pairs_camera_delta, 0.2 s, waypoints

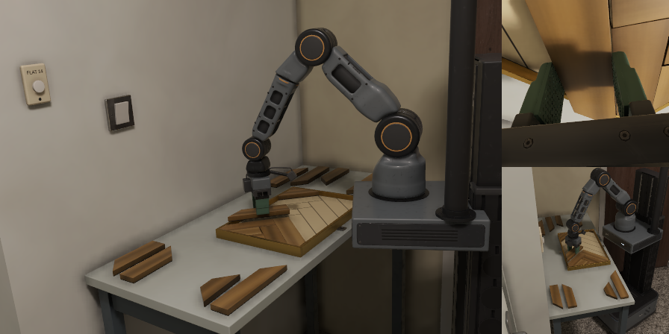R 31 122 1576, 7 96 27, 16 26 -95, 48. Base. Camera 602, -7 -96 -27

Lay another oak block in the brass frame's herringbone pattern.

position x=-5 y=+17 z=+0 rotation rx=-0.1 ry=+0.0 rz=+0.2 grip=-10 | base forward=+0 left=+0 turn_left=+0.0
